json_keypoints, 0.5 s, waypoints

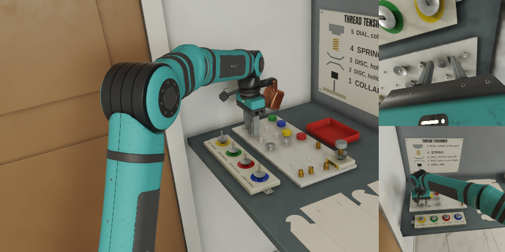R 647 551 34, 0 0 -100, -2 100 0, 42. Camera 163 -444 600, 24 87 -43, 94 -32 -14
{"arm": {"points": [647.1, 550.8, 153.6, 647.5, 520.2, 33.5, 646.5, 582.2, 33.7]}}

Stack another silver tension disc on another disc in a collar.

{"arm": {"points": [648.0, 550.8, 152.9, 648.1, 528.4, 32.8, 647.3, 573.5, 32.9]}}
